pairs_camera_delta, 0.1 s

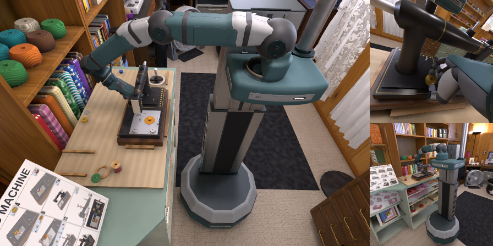R -234 -107 953, 17 47 86, 88 33 -35, 8, tips 8 31 108, 26 63 108, 6 45 69. Base. Camera 1606, 2 -66 -75

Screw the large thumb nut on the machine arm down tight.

position x=+1 y=+0 z=+1 rotation rx=+0.0 ry=+0.1 rz=+0.0 grip=-8 thumb thumb_x=+9 thumb_y=+8 thumb_z=-5 index index_x=-4 index_y=-9 index_z=-5 middle middle_x=+0 middle_y=+0 middle_z=+0 | base forward=+0 left=+0 turn_left=+0.0
